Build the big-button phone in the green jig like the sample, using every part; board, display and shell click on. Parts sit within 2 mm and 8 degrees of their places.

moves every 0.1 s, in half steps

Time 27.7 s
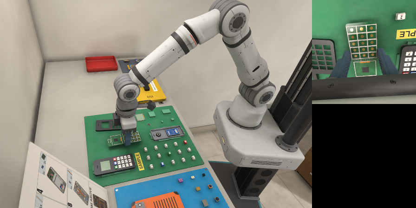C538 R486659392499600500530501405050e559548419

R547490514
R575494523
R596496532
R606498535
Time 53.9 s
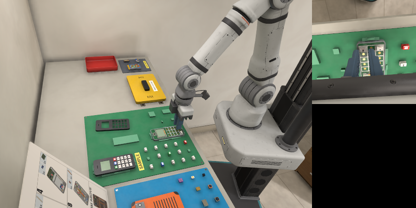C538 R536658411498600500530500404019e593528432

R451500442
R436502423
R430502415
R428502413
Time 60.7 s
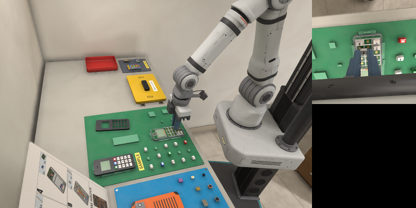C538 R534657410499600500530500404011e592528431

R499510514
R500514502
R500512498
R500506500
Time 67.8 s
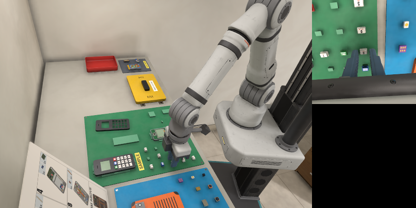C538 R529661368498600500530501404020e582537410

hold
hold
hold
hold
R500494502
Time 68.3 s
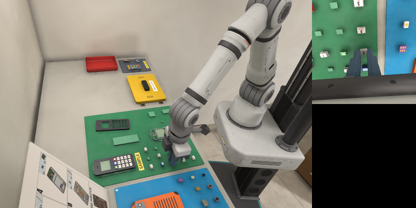C538 R528661368498600500530501404011e582537410

R500486502500500498496
R501482514500500498508
R502488534500500500500
R505494562
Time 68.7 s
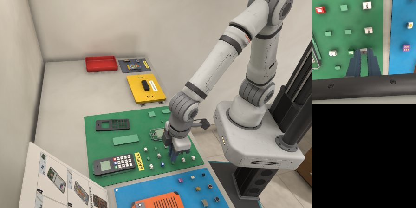C538 R529658373499600500530500404011e583535413

R506496586
R505498600
R507500606
R507500604
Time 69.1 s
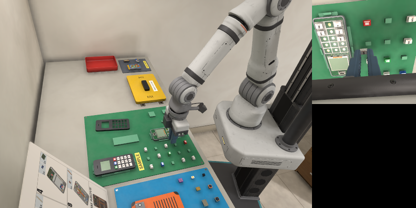C538 R530658394499600500530500404011e587531423

R507500602
R504500586
R503500560
R504502534
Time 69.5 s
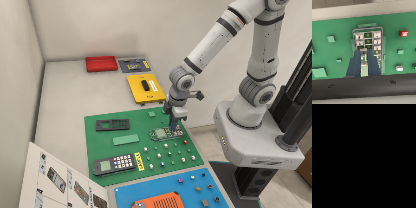C538 R530658410499600500530500404011e590529430

R501510514
R500514502500500500500
R500512498
hold
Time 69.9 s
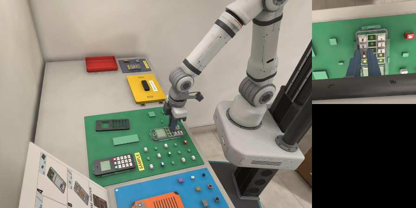C538 R531660410499600500529501404011e588530430

R500502500
hold
R500500500
hold
R500500500500500500510
R500500500500500500505
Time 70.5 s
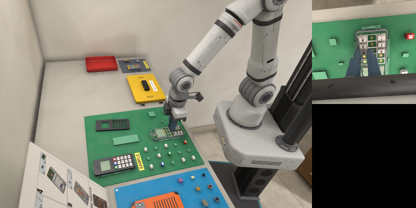C538 R531660410499600500529501404011e588530430

hold
hold
R500494500
R500486500
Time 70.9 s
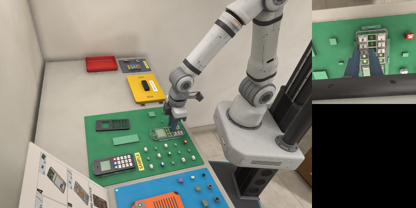C538 R530659410499600500529501404016e588530430

R497484488500500500504
R491492470
R484500451
R477502437
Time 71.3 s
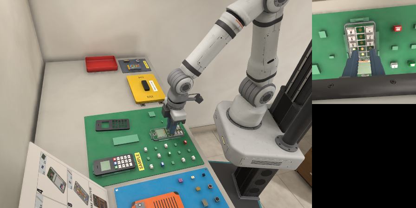C538 R528658403499600500529501404020e588530428

R475502429
R476502425
R479500435500502500500
R484500453
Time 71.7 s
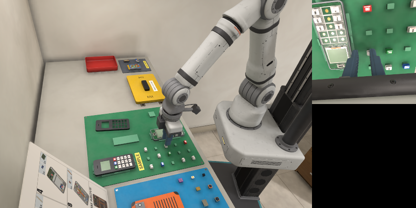C538 R524658389499600501529501404020e583533421

R491506472
R497512488
R500512498
hold
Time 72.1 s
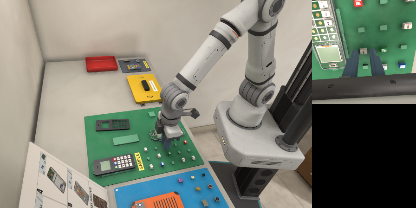C538 R523660386499600501529501404020e580535419

R500502500
R500500500
hold
R500498500500500500489
R500500500
hold
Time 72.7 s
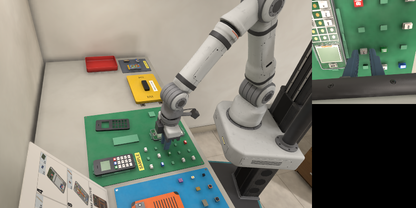C538 R523660386499600500529501404015e580535419

hold
hold
hold
R500494500
R500486502498500500496
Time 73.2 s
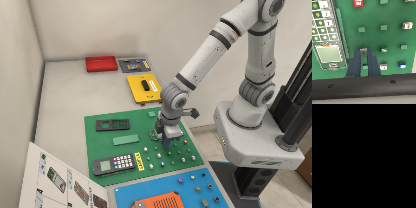C538 R523660386499600500529501404011e580535419

R507482512498500500508
R515486529500500500500
R522494547
R527498557
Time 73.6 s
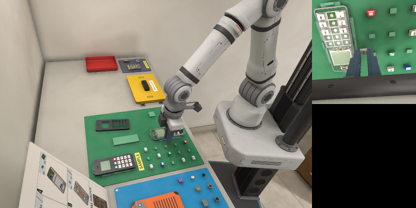C538 R526658393499600500529500404011e584532423

R527500555
R522500545
R515502529500498500500
R507510512
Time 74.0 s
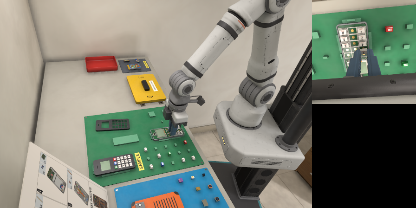C538 R530658402499600500530500404011e588530427

R500512502
R500512500
R500506500
hold
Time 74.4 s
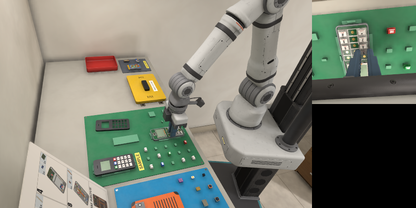C538 R530660402499600500530500404011e587531427

hold
R500500500500500500510
R500500500500500500505
hold
hold
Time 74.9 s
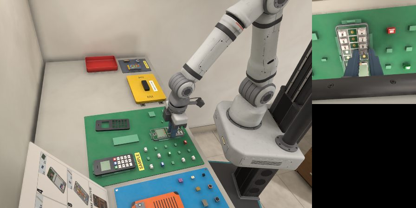C538 R530660402499600500530500404016e587531427

R500496500
R500486500
R493484488500500500504
R485492469
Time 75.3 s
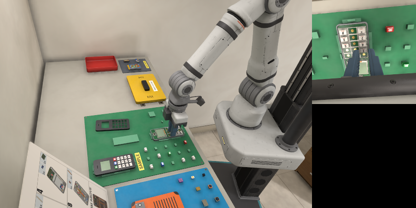C538 R530658401499600500530500404016e588530427

R469500443
R456502420
R450502406
R447502402
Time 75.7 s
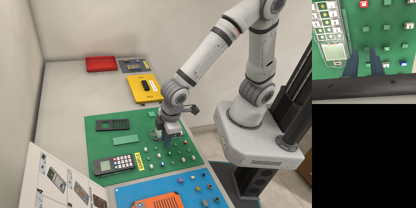C538 R521658386499600500530500404020e581535419

R449502402
R452500406
R458500420500500500500
R469502445
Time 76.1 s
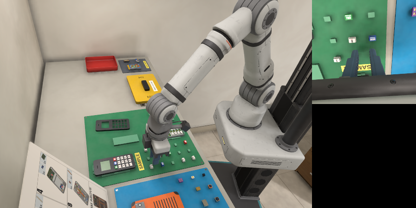C538 R511658366499600500530501404020e572542408

R483506469
R493512488
R500512498
hold
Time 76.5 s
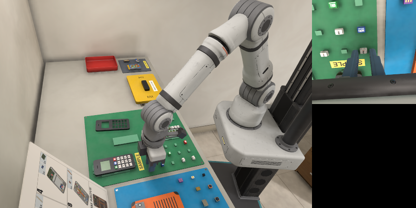C538 R509661362499600500530500404020e570545406

hold
R500500500
hold
R500500500500500500489
hold
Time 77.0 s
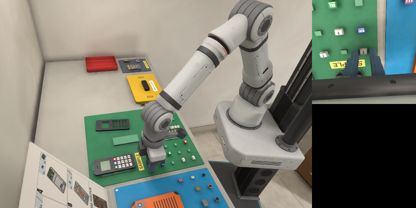C538 R509661362499600500530500404020e570545406

hold
hold
hold
hold
R500494500
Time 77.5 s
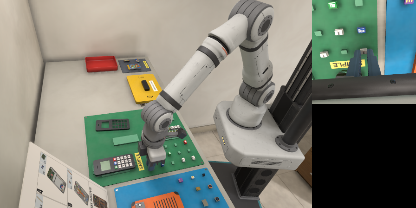C538 R509661362499600500530500404011e570545406

R500486502500500500496
R505482512500500500508
R511486528
R520492549
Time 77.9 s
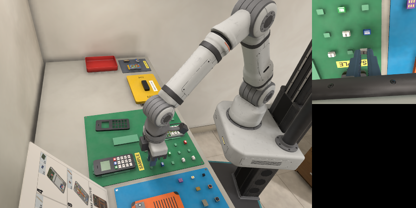C538 R511658366499600500530500404011e572543408

R529496573
R536500590
R539500596
R539500598
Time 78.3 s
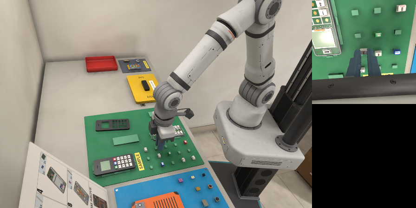C538 R518658385499600500530500404011e578536417

R539498600
R539498596
R536500588
R529500573
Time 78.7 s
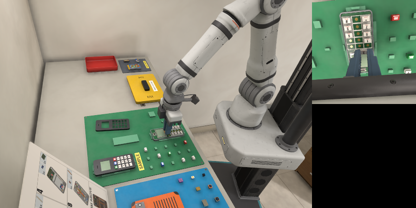C538 R526658404499600500530500404011e585531427

R520500549
R509504526
R502510510
R500512502
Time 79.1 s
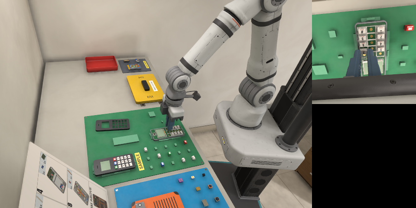C538 R527659410499600500530500404011e587530430

R500510500
R500506500
hold
hold
hold
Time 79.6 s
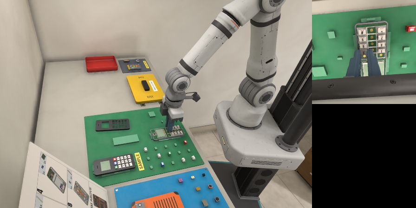C538 R527660410499600500530501404011e586531429

R500500500500500500510
R500500500500500500505
hold
hold
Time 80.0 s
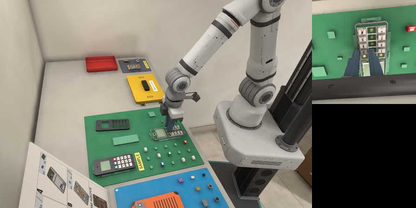C538 R527660410499600500530501404016e586531429

R502496498
R502488498
R499484484500500500504
R496490462
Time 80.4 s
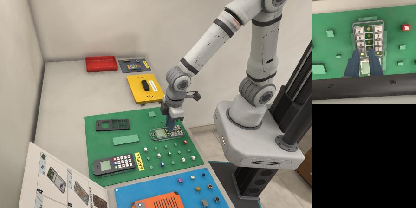C538 R527658407499600500530501404019e587530429

R495498434
R494504414
R494502404
R493502402
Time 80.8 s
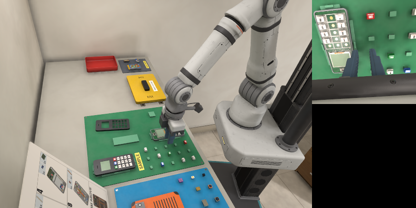C538 R526658389499600501530501404020e584532422

R494500414
R497502436
R498506462
R499512484
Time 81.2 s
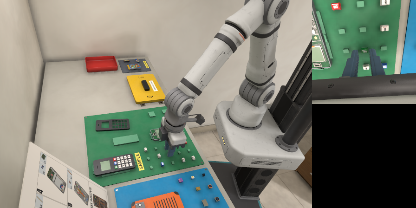C538 R526659377499600501530501404020e582535415

R498512496
hold
hold
hold
R500500500500500500496
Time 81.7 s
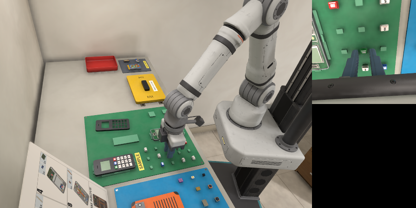C538 R526660377499600500530500404020e581536415

R500500500500500500489
hold
R500500500
hold
R500498500
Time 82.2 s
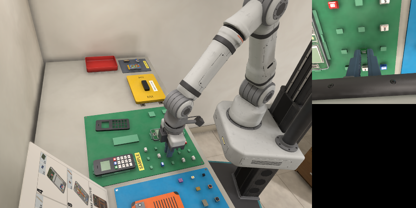C538 R526661377499600500530500404011e581536415

R500492502
R500484508500500500496
R501484532500500500508
R505488558
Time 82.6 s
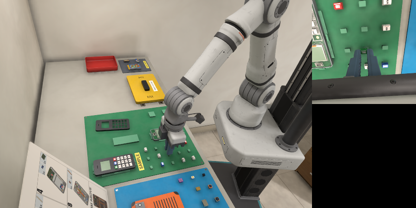C538 R526658380499600500529500404011e582535417

R506494580
R506498588
R506500578
R505500558
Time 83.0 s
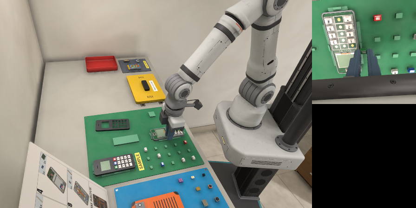C538 R527657397499600500530500404011e586531425

R503506532
R501512512
R500514500
R498510498
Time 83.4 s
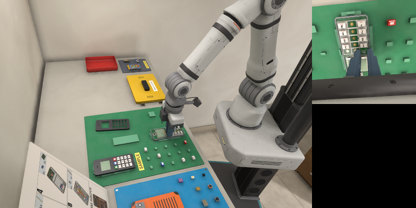C538 R527659401499600500530501404011e585532426

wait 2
R500500500
hold
R500500500500500500510
R500500500500500500505
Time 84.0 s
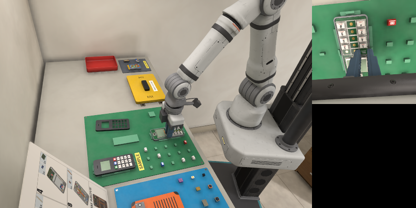C538 R527660401499600500530501404012e584532426

hold
hold
R502498500
R502490500
R506484498500500500504
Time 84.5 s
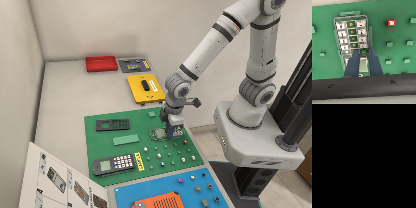C538 R527659401499600500530501404016e585531426

R520488489
R537496478
R551502470
R557502469
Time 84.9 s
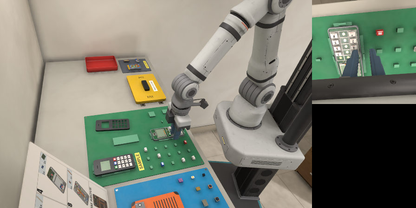C538 R534658397499600500530501404020e590530425

R549502474
R537502480
R521508487
R508514494
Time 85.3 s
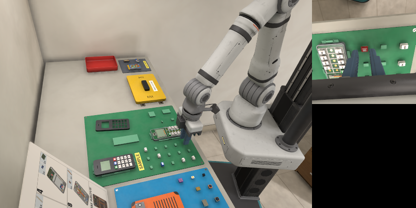C538 R542659392499600500530501404020e594529424

hold
hold
R500500502
hold
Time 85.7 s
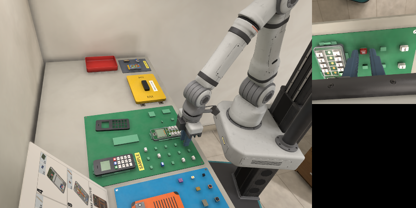C538 R542660392499600500530500404020e592529424

R500500500500500500496
hold
R500500500500500500490
R500500500
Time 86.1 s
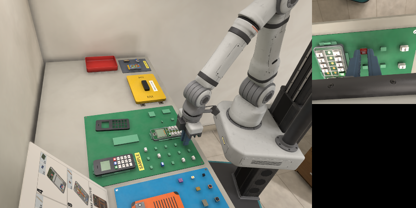C538 R542660392499600500530500404011e593529424

R500498500
R500490500
R496484504
R485484515
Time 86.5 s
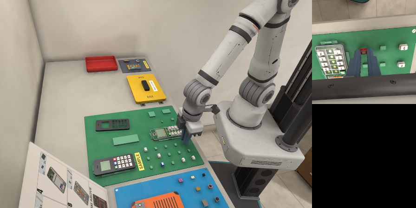C538 R542659392499600500530500404011e594529425

R471490527
R458496538
R450498546
R448500550
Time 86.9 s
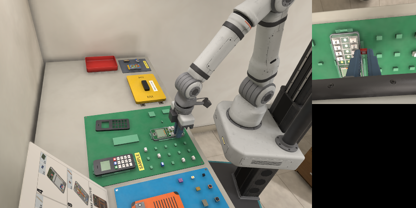C538 R534657400499600500530500404011e591529427

R450500548
R460500538500500502500
R471500527
R487506515
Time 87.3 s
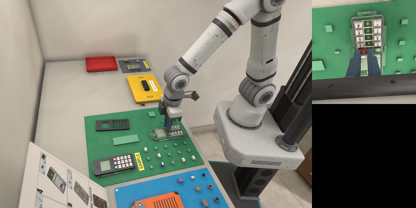C538 R525657408499600500530500404011e586531429

R496512504
R500512498
R500508498
R500504500
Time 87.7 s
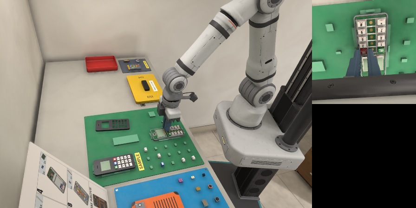C538 R524660409499600500530500404011e584531429

hold
hold
R500502500502500498500
hold
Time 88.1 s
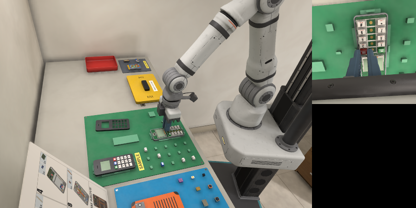C538 R524660409499600500530501404011e584531429

R500502500500500498500
hold
hold
hold
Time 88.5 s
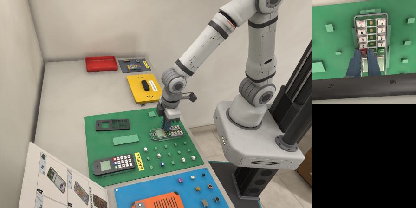C538 R524660409500600500530500404011e584532429

R500500500500500500505
hold
hold
hold
R500496500
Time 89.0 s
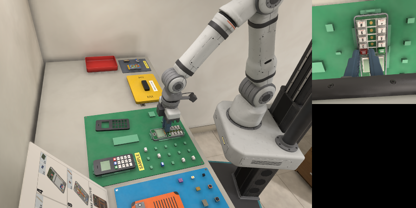C538 R524660409500600501530500404016e584532429

R502488498
R505486488500500500504
R511490469
R520498447
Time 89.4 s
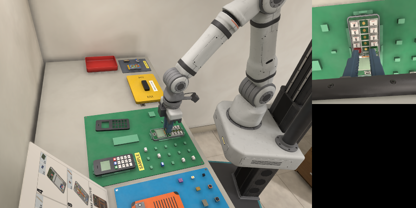C538 R526658404500600501529501404020e585531428

R529500425
R534500412
R534500406500500502500
R534502408
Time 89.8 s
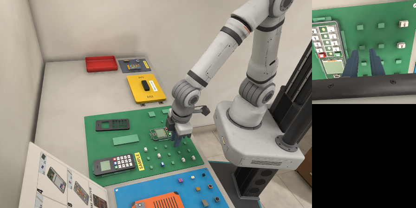C538 R533658386499600501529501404020e587531421

R532502410
R527500425498500500500
R520500447
R511504469
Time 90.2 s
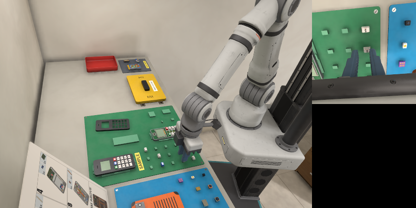C538 R538658372499600501529501404020e589533415

R503512488
R500514498
hold
hold
